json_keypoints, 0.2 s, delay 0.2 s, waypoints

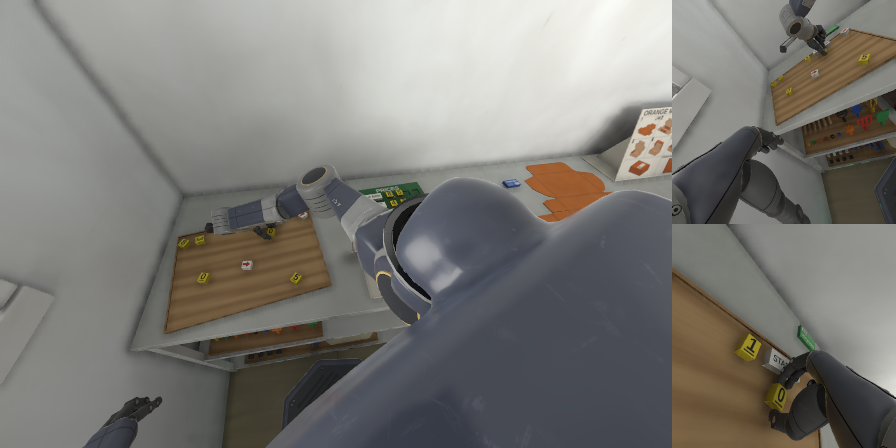R 601 -245 30, -23 -22 -95, 68 -73 0, 36, tips 15 21 124, 24 72 125, 7 72 125, -10 40 66, -22 39 60. L 280 211 153, 0 0 -100, -94 33 0, 96, tips 15 12 123, 21 -106 124, 4 -106 125, -13 -107 122, -28 -104 102. Base. Head -47 52. Camera 85 -55 705, 42 -45 -79, -73 -69 0
{"right": {"points": [628.1, -218.9, 143.8, 581.5, -224.3, 29.9, 619.6, -265.4, 30.1], "thumb": [14.9, 21.3, 124.0], "index": [23.8, 72.2, 124.8], "middle": [6.5, 72.5, 124.9], "ring": [-9.9, 40.1, 65.6], "little": [-21.6, 39.1, 59.7]}, "left": {"points": [279.9, 211.0, 273.2, 225.1, 230.1, 153.2, 334.7, 192.0, 153.2], "thumb": [15.0, 12.0, 123.1], "index": [21.1, -105.7, 124.2], "middle": [4.0, -106.2, 125.3], "ring": [-12.6, -106.9, 121.5], "little": [-28.2, -104.4, 102.2]}, "base": [0.0, 0.0, 0.000], "head": [-0.815, 0.908]}

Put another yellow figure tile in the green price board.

{"right": {"points": [629.0, -220.6, 142.2, 585.3, -227.5, 28.0, 618.4, -263.1, 27.9], "thumb": [14.9, 24.8, 124.0], "index": [23.8, 69.2, 124.8], "middle": [6.5, 69.0, 124.8], "ring": [-10.0, 40.1, 65.2], "little": [-20.9, 38.9, 59.3]}, "left": {"points": [280.2, 211.0, 273.0, 225.3, 230.1, 153.0, 334.9, 192.1, 153.0]}, "base": [0.2, 0.1, 0.000], "head": [-0.814, 0.907]}
